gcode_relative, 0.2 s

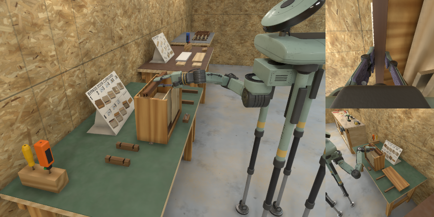R 735 -174 285, 94 -25 -21, -20 6 -98, 24. Base. Camera 676 1065 731, 3 -89 -45, -100 -2 -2

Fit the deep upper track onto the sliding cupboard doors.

G91 G1 X-0.1 Y-0.1 Z-0.5 A0.0 B0.0 C0.0 S53.5
